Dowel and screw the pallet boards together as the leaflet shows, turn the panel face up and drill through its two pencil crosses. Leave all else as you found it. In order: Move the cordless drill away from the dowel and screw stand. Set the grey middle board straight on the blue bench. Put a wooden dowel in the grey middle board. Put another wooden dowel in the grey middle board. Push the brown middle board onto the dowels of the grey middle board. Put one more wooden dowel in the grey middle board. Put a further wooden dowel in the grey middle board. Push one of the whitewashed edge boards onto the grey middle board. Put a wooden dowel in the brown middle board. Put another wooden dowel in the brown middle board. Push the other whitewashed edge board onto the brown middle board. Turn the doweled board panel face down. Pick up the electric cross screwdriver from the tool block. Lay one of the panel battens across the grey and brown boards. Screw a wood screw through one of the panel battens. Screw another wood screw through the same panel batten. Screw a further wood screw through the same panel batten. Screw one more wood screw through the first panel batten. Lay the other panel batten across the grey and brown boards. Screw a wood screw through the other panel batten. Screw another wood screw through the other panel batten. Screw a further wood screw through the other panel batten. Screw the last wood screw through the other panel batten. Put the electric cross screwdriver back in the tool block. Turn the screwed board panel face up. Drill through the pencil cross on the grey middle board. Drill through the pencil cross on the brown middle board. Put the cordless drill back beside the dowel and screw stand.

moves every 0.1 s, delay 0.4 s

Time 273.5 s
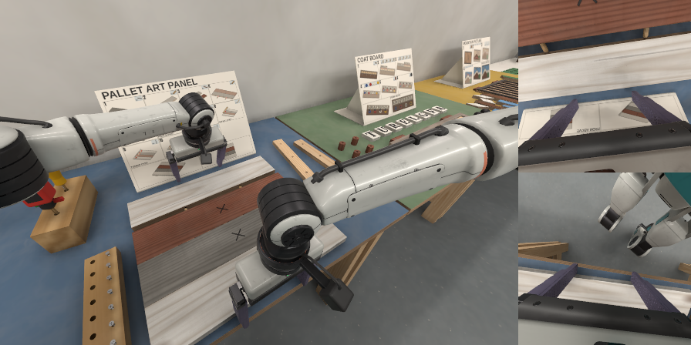C540 R506612288500600500415500448128e578524298 L450607381478591535415500447128e417537299 E500540

R498501502 L503501495
R498501503 L503501495499500499500
R498500504501500501500 L503502495
R497499506 L504502494
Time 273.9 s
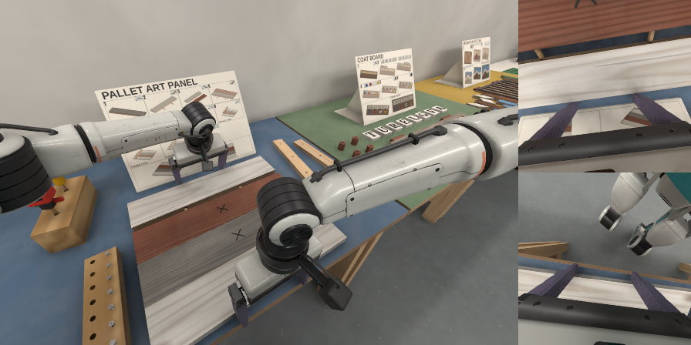C540 R506612289500600501415500448128e578524298 L450611380478591535415500448128e417538299 E500540

R496499507502500501500 L506503492498500499500
R496499508 L507503491
R495499509503500502500 L507504490
hold
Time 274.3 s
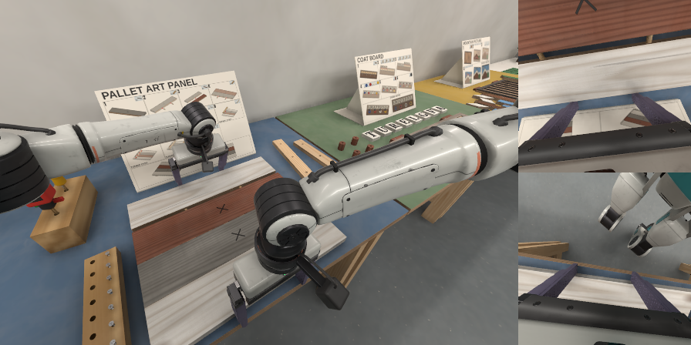C540 R505612289500600500415500448128e577524298 L451611379479591535415500448127e416538299 E500540

hold
hold
R494500511 L509505489496500498500
R493500513504500502500 L511506486
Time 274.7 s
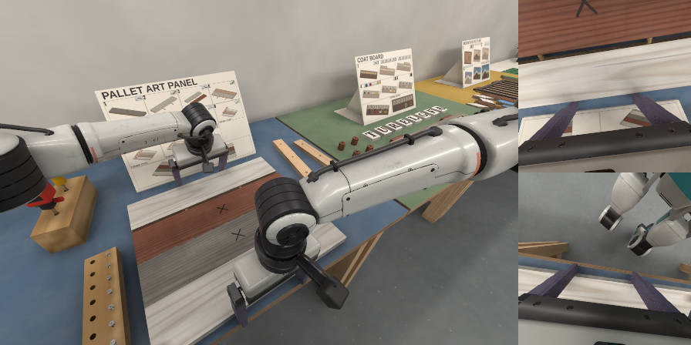C540 R505612289500600500415500448128e577524298 L451610378479591535415500447127e416538299 E500540

R492500514 L512506484496500498500
R490500516505500503500 L514507482495500497500
R489500518 L515508480
R489501519506501504500e497496500 L516509479494500497500e500507501
R488501520506503504500e497496500 L516510479493497496500
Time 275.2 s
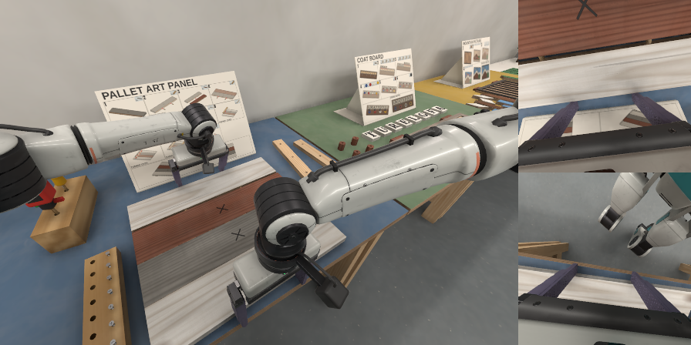C540 R505612289500600500415500448128e577524298 L451610377478591536415500447128e416538299 E500540

R488501520506506503500e497500501 L517510479493495496500
R488501520506508503500e497501501 L517510480493493496500
R488501520506509503500 L517510480493492496500
R488501520506505504500 L517510480493496496500
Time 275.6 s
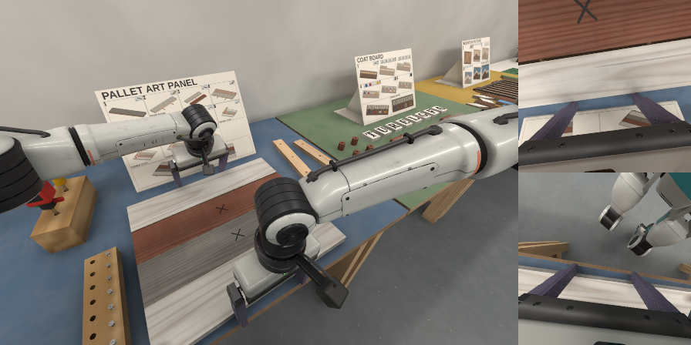C540 R505612289500600500415500448128e577524298 L451610377478591536415501447128e415539298 E500540

R488501520506500504500 L517510480493501496500
R488501520506495504500 L516510480493506496500
R488501520506492504500 L517511481493508496500
R489501520506496504500 L517511482493505497500
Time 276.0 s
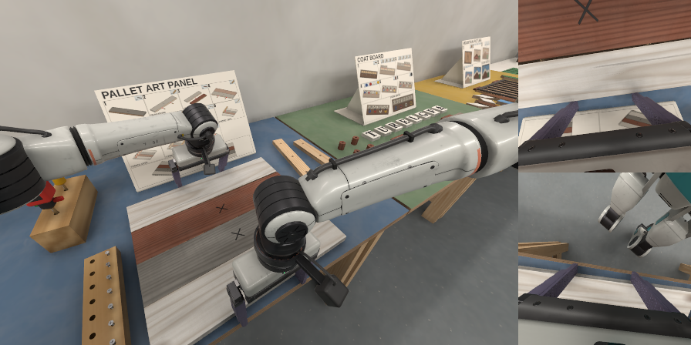C540 R505612289500600500415500448127e577523298 L451609376477591536415500447128e415539299 E500540

R489501520507501504500 L518511482493500497500
R489501520506506504500 L517512482493495496500
R489501520506509503500 L517512482493492496500
R489501520506505503500 L517511482493496496500
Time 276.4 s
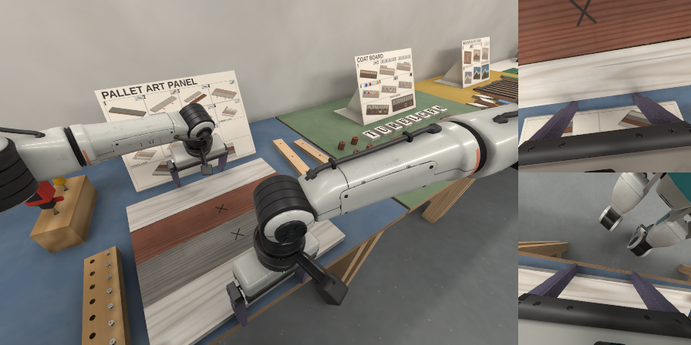C540 R505612289500600500415500447127e577523299 L451609376479591537415501448128e413539298 E500540

R489501521506500504500 L517511482493501495500
R489501520506496504500 L517511483494506495500
R489501520506493504500 L518511483494509496500
R489501520506496504500 L518511483493505496500
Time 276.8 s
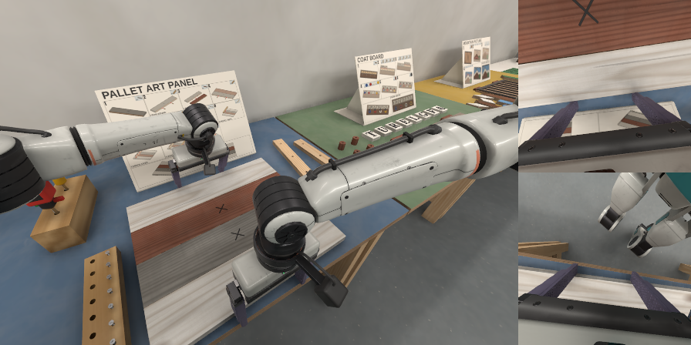C540 R505612289500600500415500447127e576524299 L451609376477591535416499446128e415539299 E500540

R489501520507501504500e498496500 L518511483493500497500
R489501520506506504500 L517511483493495496500
R489501520506509503500 L517511483493492496500
R489501520506506504500 L517511483494496496500
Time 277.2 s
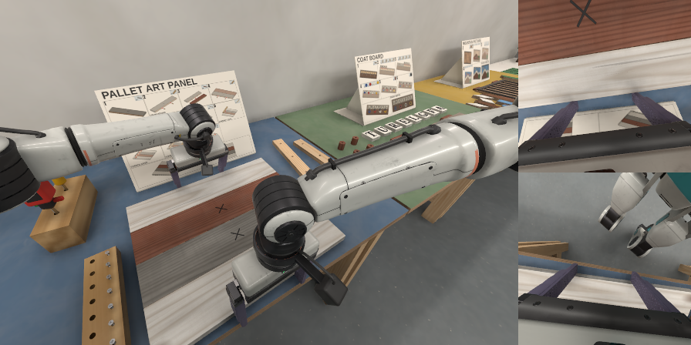C540 R505612289500600500415500447127e577524299 L451609376479591536415501448128e413539298 E500540

R489501520506501504500 L518510483494502495500
R490501520506496504500 L518510483494506495500
R490501521506493504500 L518511483494509496500
R489501521506496504500 L518511483494505496500
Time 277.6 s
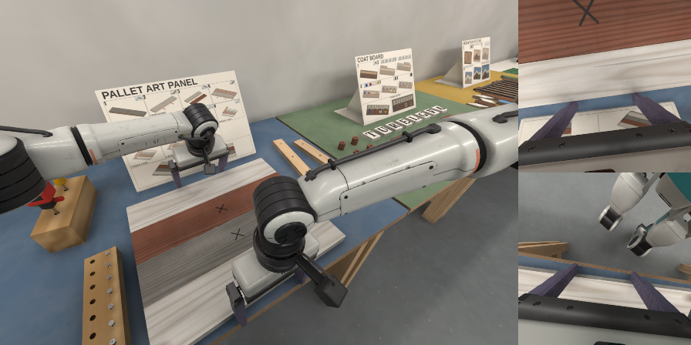C540 R505612289500600500415500447127e576523299 L451610376476591535416499446128e415539299 E500540

R489501521507500504500 L518511482493501496500
R489501521507501504500 L518511482493500496500
hold
hold
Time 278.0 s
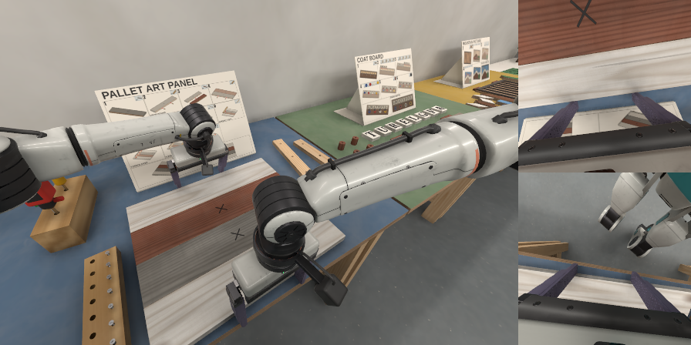C540 R505612289500600500415500447127e576523299 L451609376479591536415501448128e414539298 E500540

R491500517505501503500 L515510486494500497500
R494500513 L513508490495500498500
R496499509504501502500 L510507495496500498500
R499499505502501501500 L507506499497500499500
R501499501501501501500 L505505502498500499500
R503496498501501500500 L501503504500500500500
R503488497 L499502504
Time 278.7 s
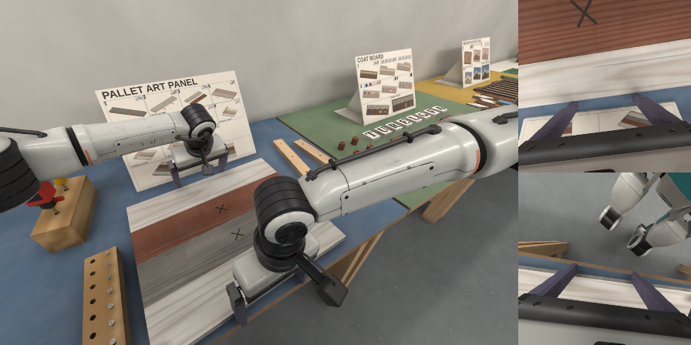C540 R505612289500600500415500447127e577524299 L451609376478591536415501447128e414539298 E500540

R502479498500500500500 L499500501
R505475500e508483494 L503500495
R511476501 L506500490
R522477502 L512500480500501500500
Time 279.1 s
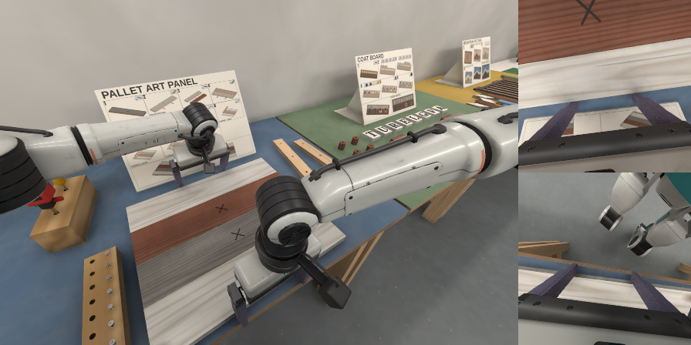C540 R506611289500600500415500448128e577523298 L452610376479591535415500447128e416539299 E500540

R533480502500500499500 L519501469
R539491499 L521501465499502500500
R538502497500500500500 L521501465
R524504498 L521501465499502500500
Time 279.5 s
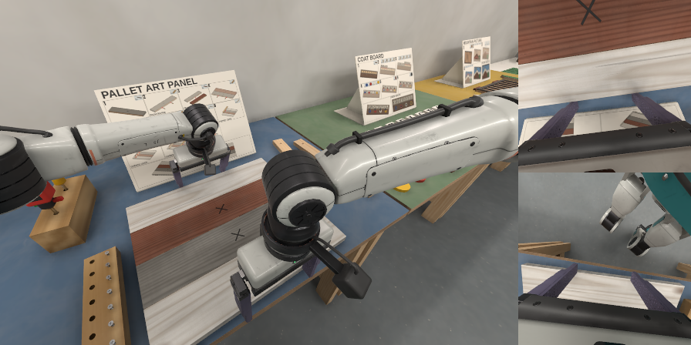C540 R509601288500600500415500448128e582517295 L453610376478591536415500447128e415539298 E500540

L521501464
L521502464498502500500
L520502466
L516502472
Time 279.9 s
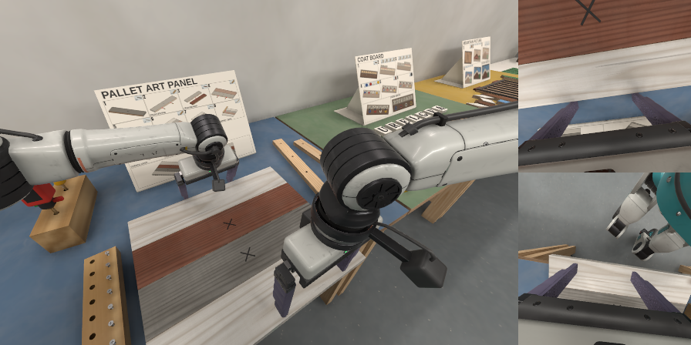C540 R524596288500600501415500448128e598516287 L461610362479591536414501448128e412538297 E500540

L514505473
L512507474495499498500
L509508476
L507502479
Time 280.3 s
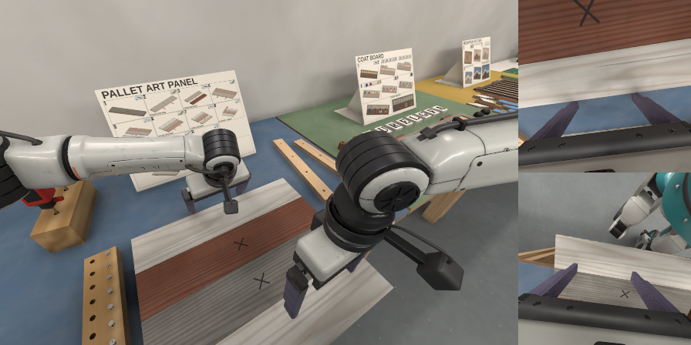C540 R526597288500600501415500448128e600517286 L468609350479590539413501451127e413537298 E500540

L507492481
L506481483
L500473497
L499483501
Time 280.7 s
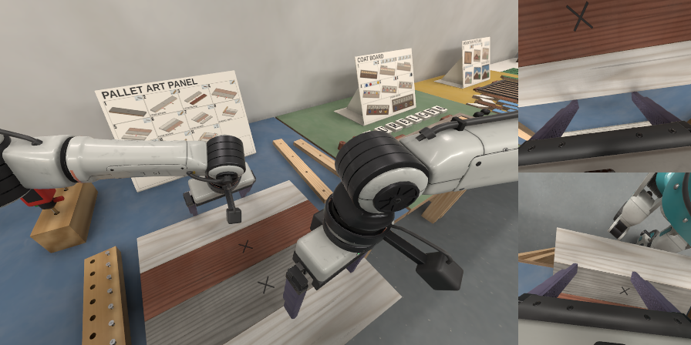C540 R526597288500600501415500448128e600517287 L470607347479588543411501454127e413537298 E500540

L499494501
hold
hold
B499500500
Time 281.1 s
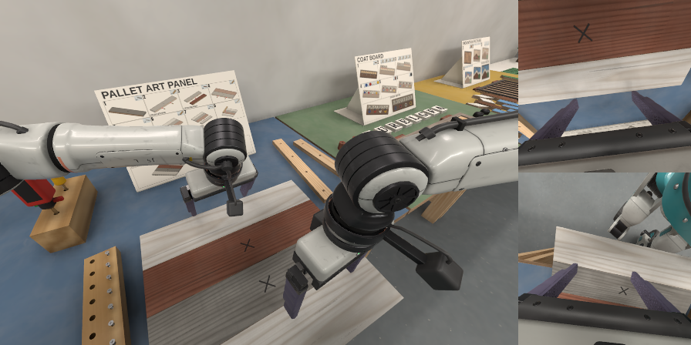C540 R526597288500600501415500448128e600517287 L472601343480590538412500453128e413533298 E500540

B490500500
B476500500
B464500500
B461500500
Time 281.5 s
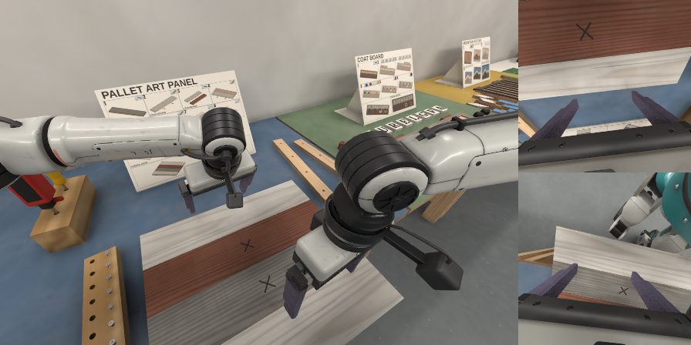C540 R526597288500600501415500448128e600517287 L472598343480591536413500451128e413532298 E500540

B469500500
B484500500
hold
hold
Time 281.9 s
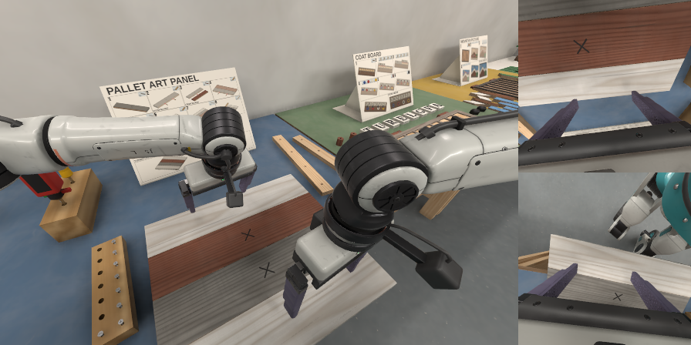C540 R526597288500600500415500448128e600517284 L472598343480591536413500451128e413532295 E500540

hold
R500500499
hold
hold
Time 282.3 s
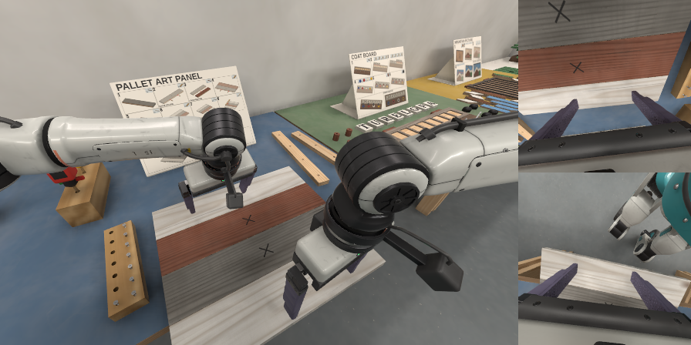C540 R526597288500600501415501448128e600517287 L472598343480591536413501451128e413532298 E500540

L501497515496501498500
L502494530492501496500
L502493535491501495500
L502492534491502495500
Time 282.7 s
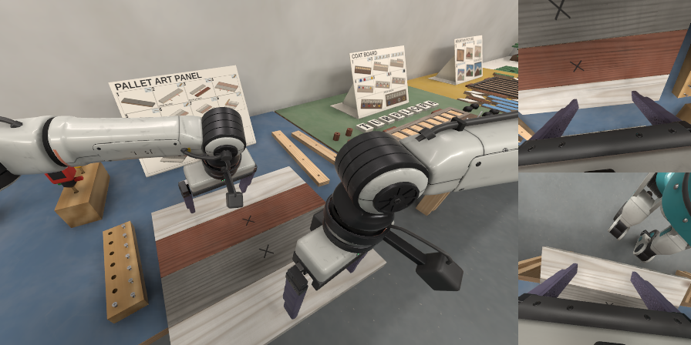C540 R526597288500600501415500448128e600517286 L472598343480591536413500451128e413532298 E500540

L502492534491502495500
L502493532492501495500
L502496520496501497500
hold
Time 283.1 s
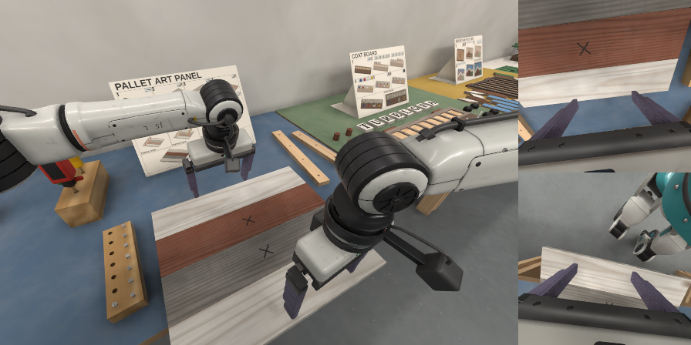C540 R526597288500600501415500448128e600517287 L472596355486596525412500452128e417532299 E500540

L500499501501500500500
hold
hold
hold
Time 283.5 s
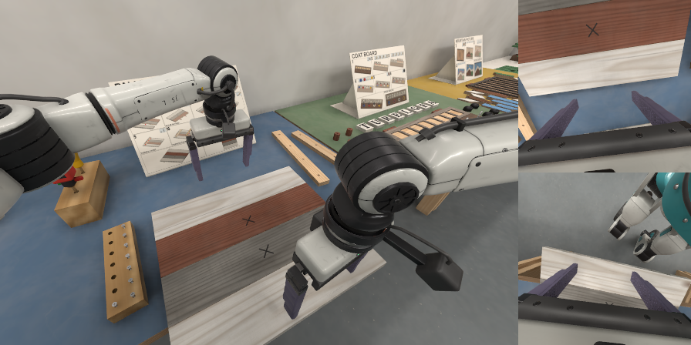C540 R526597288500600501415501448128e600517286 L473593366492599515411500454128e427531301 E500540

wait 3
L500501501
hold
L500500500
hold
hold
